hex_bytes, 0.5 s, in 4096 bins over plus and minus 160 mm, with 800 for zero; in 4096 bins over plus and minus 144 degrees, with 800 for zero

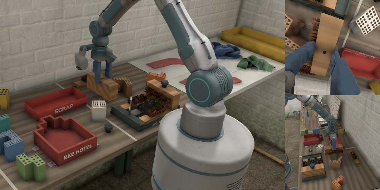R -129 726 1425, 0 100 -1, -71 -1 -70, 48. Base. Camera 843, 5 48 88, 99 -11 0

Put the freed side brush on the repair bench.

8028049EA8008008009D7800800800
